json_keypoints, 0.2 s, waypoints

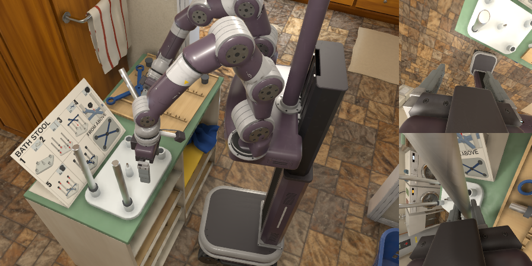R 510 -65 981, 38 64 -67, 21 -76 -61, 26. L 343 326 1163, 4 5 -100, 1 -100 -5, 94. Base. Camera 100 887 2051, 10 -62 -78, -98 -18 1
{"right": {"points": [464.7, -141.9, 1061.3, 505.1, -47.4, 995.2, 515.0, -82.8, 967.0]}, "left": {"points": [338.0, 319.8, 1282.4, 343.7, 269.3, 1159.6, 342.1, 383.2, 1165.7]}, "base": [0.0, 0.0, 0.000]}

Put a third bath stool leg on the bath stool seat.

{"right": {"points": [475.8, -112.6, 1075.7, 518.4, -24.4, 1005.6, 529.0, -39.1, 996.5]}, "left": {"points": [338.1, 319.8, 1282.4, 343.7, 269.3, 1159.7, 342.2, 383.1, 1165.7]}, "base": [0.1, -0.1, 0.000]}
